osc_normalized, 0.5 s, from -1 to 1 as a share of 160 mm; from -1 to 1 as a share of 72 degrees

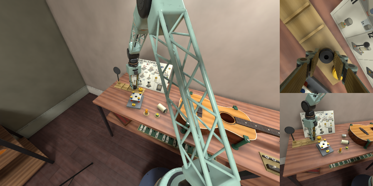R 847 197 48, 0 0 -100, 34 -94 0, 41. Base. Head -5 42. Camera 63 203 653, 74 -6 -67, -8 -100 0

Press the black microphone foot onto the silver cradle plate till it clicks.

[-0.006, -0.006, 0.249, 0.000, 0.000, 0.000, 0.64, 0.000, 0.000, 0.000, 0.000, 0.000]
